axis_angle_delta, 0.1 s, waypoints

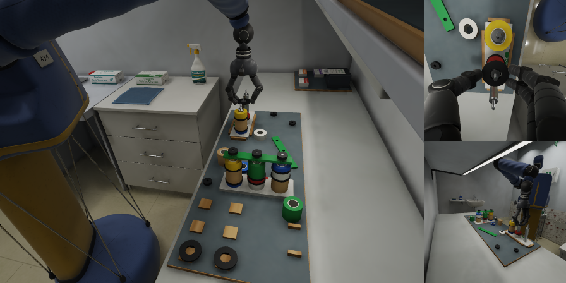R 816 59 143, -1 0 -100, -91 41 0, 49, tips 0 -37 176, 15 35 178, -15 33 178. Camera 561 -896 600, 9 82 -56, 98 -16 -8

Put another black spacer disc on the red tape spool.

position: -0.1 0.0 -3.9; rotation: -0.35 -0.54 -0.76 0.3; gripper: 3.5; thumb: 0.0 1.0 -0.2; index: 0.0 -0.7 -0.2; middle: 0.0 -0.7 -0.2
